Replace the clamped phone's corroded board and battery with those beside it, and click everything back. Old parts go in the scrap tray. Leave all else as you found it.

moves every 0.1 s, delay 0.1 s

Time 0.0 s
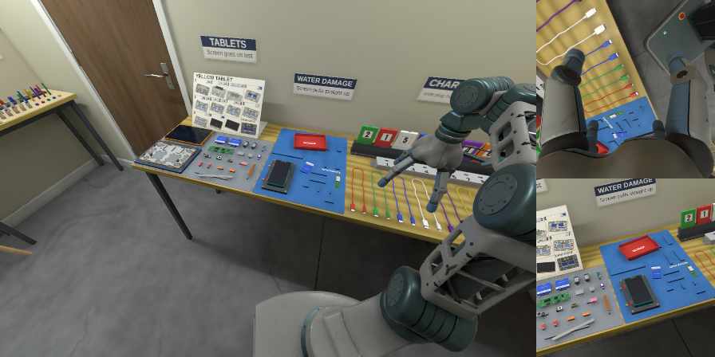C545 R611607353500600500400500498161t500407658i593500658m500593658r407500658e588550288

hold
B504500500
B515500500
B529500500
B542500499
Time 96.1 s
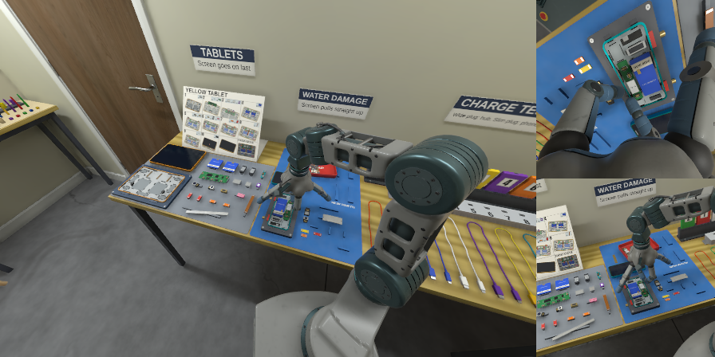C545 R525641360500600501488499599007t500485656i622500640m500511655r377500639e562550304

R518502488499447499500t500499501i502500498m500501501r499500500
R517505489499448499500t500502499i499500501m500497499r504500503
R515508490500452500500t500507496i493500505m500490494r507500505
R514511491500459500500t500499501i502500498m500502501r498500498
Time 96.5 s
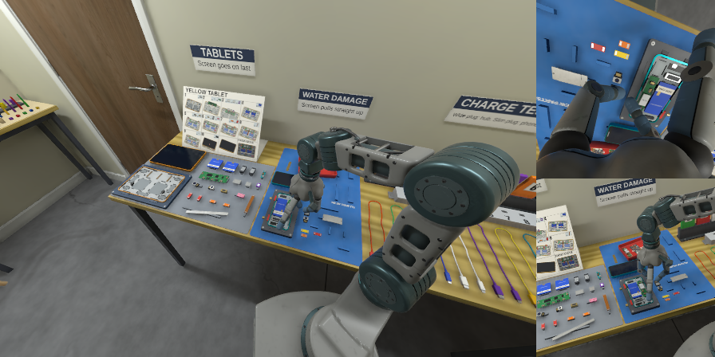C545 R532642355500600500423500564003t500487655i621500641m500509654r380500642e567549299

R510514493500471499500t500495503m500509504r494500495
R506516496499482499500r495500496
R503514498499491500500m500506503r497500498
R501511500
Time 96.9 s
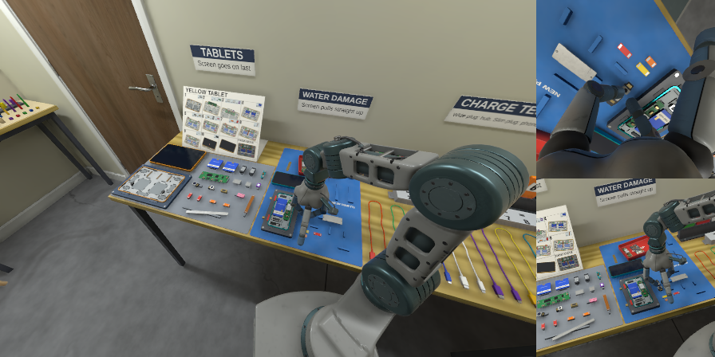C545 R536648353500600500404500529011t500484657i623500639m500514656r377500639e568549297

R500508500r499500499
R500506500
hold
hold
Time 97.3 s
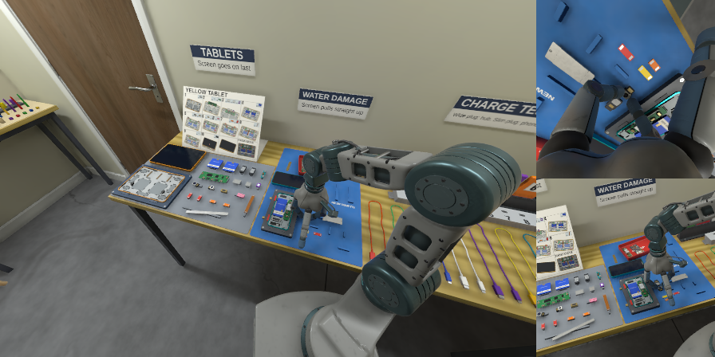C545 R536651352500600500404500529013t500484657i624500638m500516657r376500638e567550299

hold
Rt500504500m500495500
hold
Rt500504500m500495500
Rt500504500m500495500
Rt500504500m500495500
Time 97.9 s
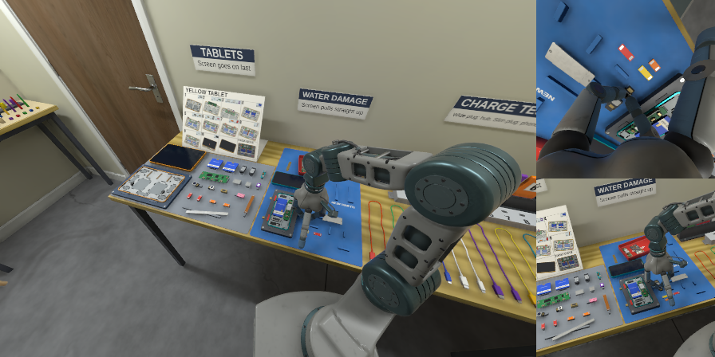C545 R536651353500600500404500529005t500488657i624500638m500512657r376500638e567550299

Rt500504500m500495500
Rt500504501m500496500
Rt500502498i500500501m500496497
Rt500505496i495500504m500491494r503500503
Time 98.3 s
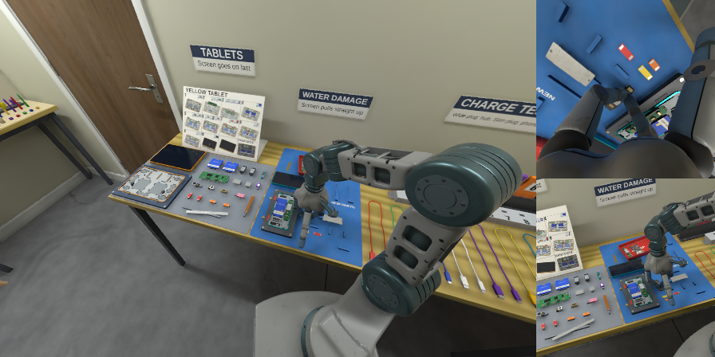C545 R536651353500600500404500529000t500491658i624500638m500508658r376500638e567550299

Rt500508494i493500506m500486491r507500506
R500501500r507500506
Ri493500505r507500506
R500500500i493500505r507500505
